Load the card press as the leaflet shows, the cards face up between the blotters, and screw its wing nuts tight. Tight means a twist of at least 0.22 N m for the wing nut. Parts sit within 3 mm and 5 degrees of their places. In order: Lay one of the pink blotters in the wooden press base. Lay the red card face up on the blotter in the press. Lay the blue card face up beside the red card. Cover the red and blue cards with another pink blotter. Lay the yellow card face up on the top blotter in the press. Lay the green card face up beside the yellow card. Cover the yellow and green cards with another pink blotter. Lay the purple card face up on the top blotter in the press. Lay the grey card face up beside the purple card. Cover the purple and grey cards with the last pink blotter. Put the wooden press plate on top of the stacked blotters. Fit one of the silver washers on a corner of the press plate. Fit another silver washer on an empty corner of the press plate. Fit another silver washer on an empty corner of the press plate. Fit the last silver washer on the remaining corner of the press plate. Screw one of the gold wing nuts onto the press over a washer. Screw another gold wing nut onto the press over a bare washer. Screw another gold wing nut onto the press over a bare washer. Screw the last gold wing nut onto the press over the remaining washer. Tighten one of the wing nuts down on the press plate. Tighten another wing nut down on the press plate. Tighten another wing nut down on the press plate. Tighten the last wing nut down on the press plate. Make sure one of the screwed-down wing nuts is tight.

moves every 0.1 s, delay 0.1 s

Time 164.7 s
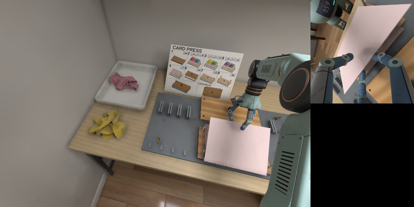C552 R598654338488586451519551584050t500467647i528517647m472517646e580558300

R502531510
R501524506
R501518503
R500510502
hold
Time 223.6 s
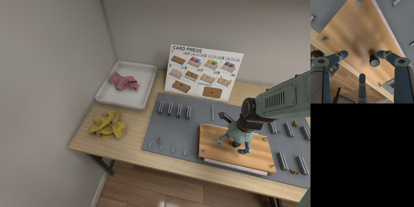C552 R589654317509600499600491498079t500453647i541524647m459524647e566522269

R564498512499540493500
R563503512498539493500
R563509513497540494500
R563513513496540494500
R564516513496539495500
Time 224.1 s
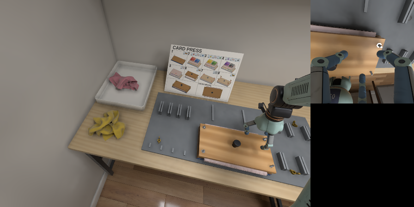C552 R623656323513598485570480431080t500452647i541524647m459524647e582535280

R563516512496538495500
R564517512495538496500
R562517512495535497500
R561518511496528497500
R557517510497520498500
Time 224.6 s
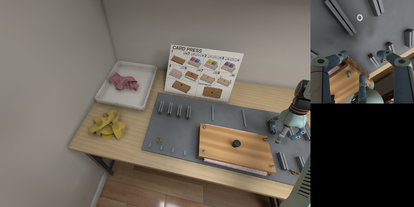C552 R657665329503595470513470405080t500452647i541524647m459524647e605565289

R542512508499511499500
R526508505
R513504503
R504502501500500499500
hold
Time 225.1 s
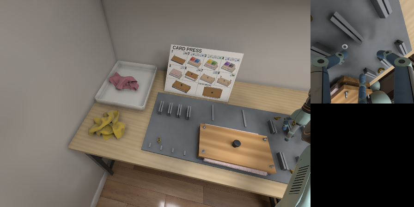C552 R670668332501595469504469405080t500452647i541524647m459524647e613585290

hold
R500507500
R499514499
R499515499
R499512500
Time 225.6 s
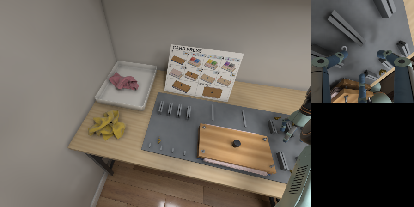C552 R669673331501595469503469405080t500452647i541524647m459524647e613587290

hold
R500502500
hold
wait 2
R500501500
R500502500
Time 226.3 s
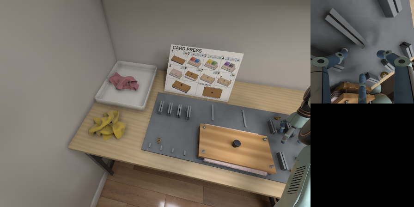C552 R669675331501595469503469405080t500452647i541524647m459524647e613588290

R500503500
R500504501
R500504501
R500504500
R500505499
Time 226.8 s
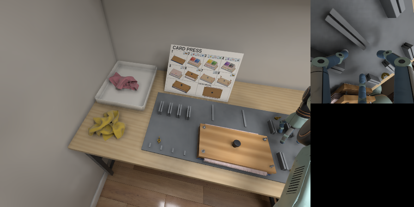C552 R669676332501595469503469405079t500454646i541524647m459524647e613589290

R500500500t500498501
Rt500497501
Rt500497501
hold
R500501499
Rt500497500
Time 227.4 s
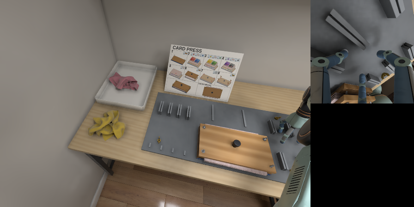C552 R669676332501595469503469405080t500452647i541524647m459524647e613589290

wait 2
R500501499
R499501497t500498500
R498501495
R497501491
R496501488
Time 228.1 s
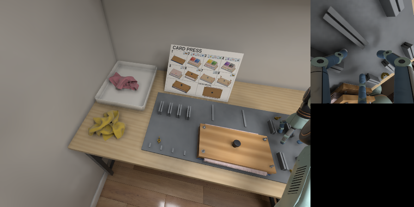C552 R669676330501595470503470405081t500450647i541524647m459524647e613585290

R496501486
R496501487t500501500
R497501489
R498501493t500502500
hold
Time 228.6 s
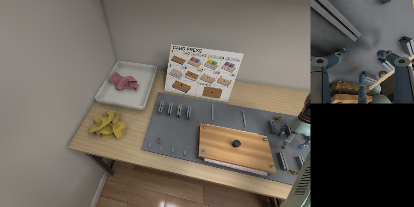C552 R667676324501595470503470405081t500451647i541524647m459524647e612577288

hold
Rt500501500
hold
hold
R500497500t500507496i493496495m507496494
R500494500501500500500t500512491i490494490m510494490
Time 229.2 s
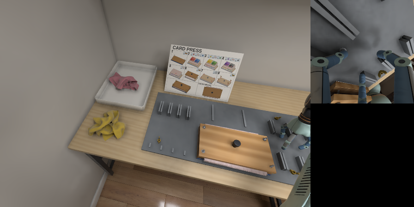C552 R667676324501595469503469405076t500454646i540523646m460523646e612577288

R500491505504502499500t500512489i489493488m511494488
R500489511509505499500t500513490i490494490m511494491
R500491517515509499500i490494495m510494495
R500493520518510499500i490495498m509494498
R500496518516509499500i495497499m505497499
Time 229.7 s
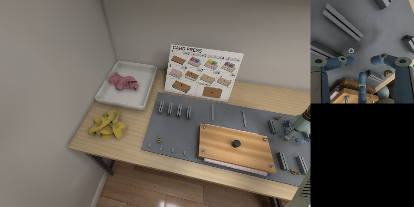C552 R667671331500599489492489401037t500472633i523513633m477513633e612568285

R500498514511507499500t500502500i495497500m505497500
R500499509506504500500t500505500i496498500m504498500
R500500503503501500500t500507500i497498500
hold
Rt500499499m501499499
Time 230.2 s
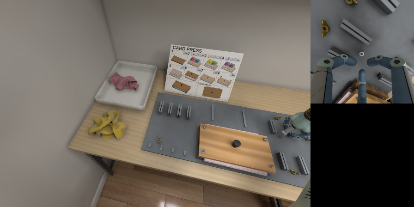C552 R667671335501600500486500401025t500479633i517510633m483510633e611566284

Rt500500499i496498498m504498498
R500505501i498499499m502499499
R500511501t500503499i496498498m504498498
R500518500t500502501i502501501m498501501
R501520500i502501501
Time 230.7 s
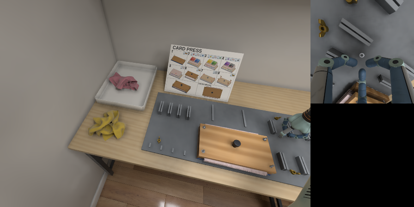C552 R667674336500600500486500401020t500479631i514508631m486508631e612567284

R501516500
R500511500
R500505500
hold
hold
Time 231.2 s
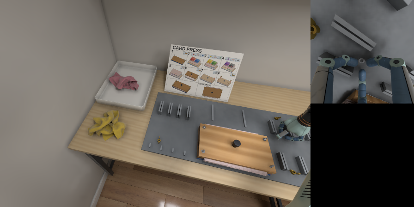C552 R667680336500600500486500401023t500480633i517510632m483510633e613572285

R500500500500499501500
R500501500
R500503500
R500504500
R500504500
R500505500
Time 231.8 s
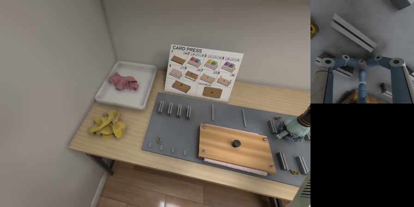C552 R667681336500600500487500401023t500480633i517510632m483510633e614573285

R500505500
R500505500
R500505500
R500504500
R500500500
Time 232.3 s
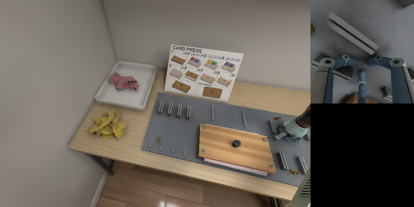C552 R667684336500600500487500401023t500480632i517510632m483510632e614575286

hold
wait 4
Rt500504500i497498500m503498500
Rt500505500i496498500m504498500
Rt500505500i496498500m504497500
Rt500504500i496497500m504497500
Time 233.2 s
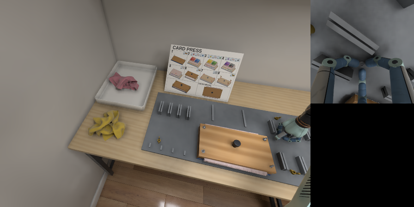C552 R667684336500600500487500401015t500485632i513508633m486508633e614575286

Rt500504500i496497500m504498500
R500501500t500504500i496497500m505498500
Rt500499500i499500500m501500500
Rt500501498i497498497m503498497
Rt500503497i495497496m505497496
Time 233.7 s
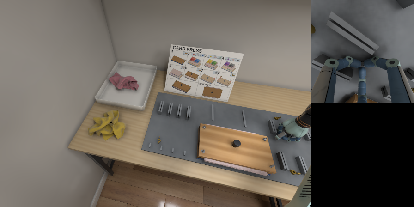C552 R667684336500600500487500401010t500487633i511506633m489506633e614575286

hold
hold
R500498500
R500495500
R500489499
R497484497
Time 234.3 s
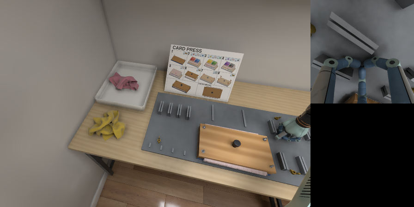C552 R667682336500600500487500401010t500487632i511506633m489506633e613573285

R490480491
R482478483
R472480472
R465483465
R460484461500500501500
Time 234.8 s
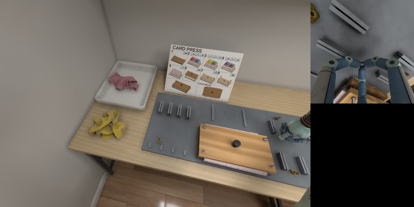C552 R660673328500600500487500401010t500487632i511506633m489506633e609558281

R459485460
R460486460
R460486460
R461486461
R466487466
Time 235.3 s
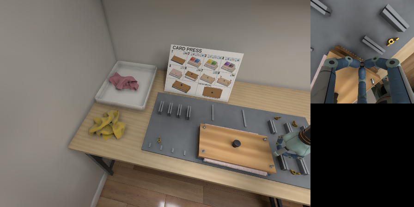C552 R636664304500600501487501401010t500487632i511506633m489506633e593532268

R475491475
R484495484
R492497492
hold
hold
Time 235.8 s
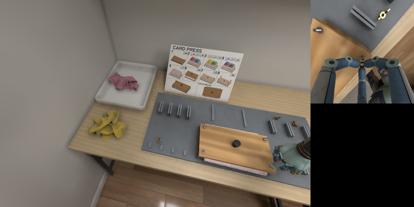C552 R626660294499600500487500401010t500487632i511506633m489506633e588526263

hold
R500501500
R500502500
R501503500
R501505500
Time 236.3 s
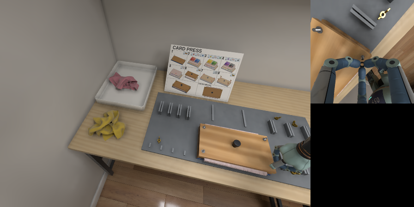C552 R626661294499600500487500401010t500487632i511506633m489506633e589526264

R501506500
R501506500
R501505500
R500505500
R500505500
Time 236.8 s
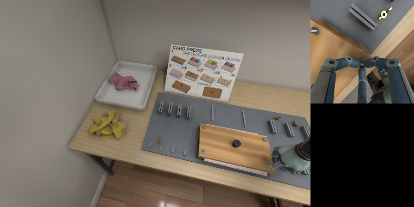C552 R626664294499600500487500401010t500487632i511506633m489506633e590528265

R500506499
R500506499
R500506500
R500506500
R500506500
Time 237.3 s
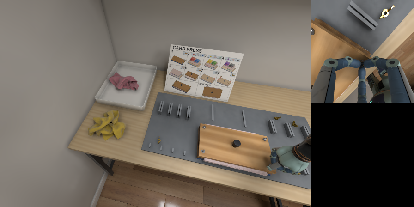C552 R626667294499600500487500401009t500487632i511506632m489506633e592530266

R500505500
R500505500
R500504500
hold
hold
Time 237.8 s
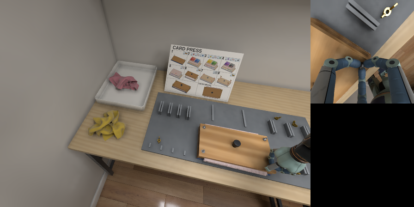C552 R626669294499600500487500401009t500487632i511506632m489506633e593531267

R500500500
hold
Rt500502499i497498498m504498498
Rt500501499i499499499m501499499
Rt500499500i501501500m499501500
Rt500497500i503502500m497502500
Rt500494500i505503500m495503500
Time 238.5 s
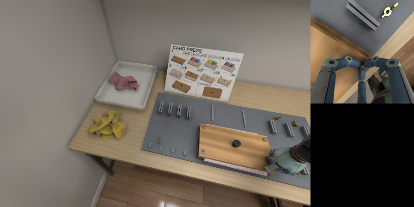C552 R626670294499600500487500401012t500486632i512507632m488506633e593531268

Ri505503500m495503500
hold
hold
R500499500
R500493500m500501500
R500486500
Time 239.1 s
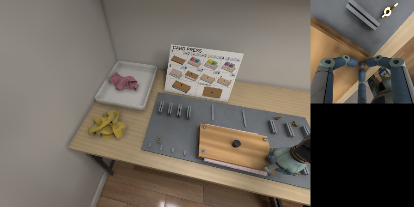C552 R626669294499600500487500401022t500481632i517509632m483509633e593531267

R499483500
R499484500
R500490500
hold
hold
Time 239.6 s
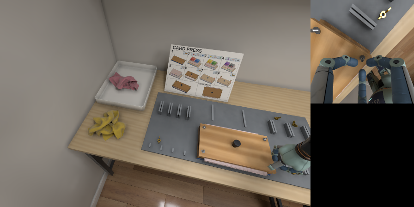C552 R626662294499600500487500401023t500481632i517509632m483510633e589527264

hold
Rt500498502i502501502m498501502
Rt500485511i514508511m486508511
Rt500464517i533519517m467519517
Rt500447512i547527512m454527512
Rt500455503i541524503m459523503
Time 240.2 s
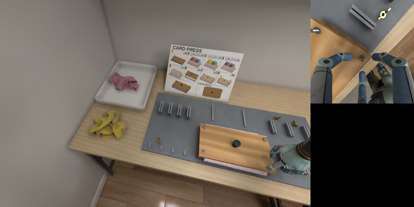C552 R626662294499600500487500401072t500456648i538522647m462522648e589527264

Rt500472497
hold
hold
Rm499501499
R500499504500498500500t500513500i490494499m510495499
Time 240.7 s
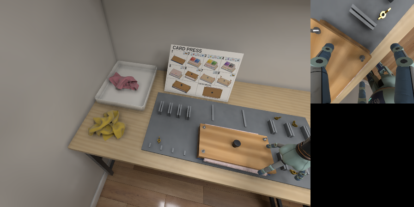C552 R626662294499600500487500401142t500418647i571541647m429541647e589527264

R501496511500495500500
R502494523500491500500t500511499i491495499m509495499
R504493538500485500500t500506499i491495499m509495499
R505494550500479500500t500505500i490494500m510494500
R505496555500477500500t500505500i489494500m511494500
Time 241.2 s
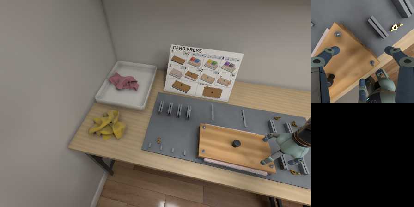C552 R628659310499600499510500400112t500434647i555532646m445532646e589530270

R505498557501476500500t500506500i489494500m511493500
R505501558501475500500t500507500i489494500m511494500
R505505559501475500500t500508500i489494500m511494500
R505509558501476500500t500508500i490494500m511494500
R505511557501476499500t500509500i490494500m510494500
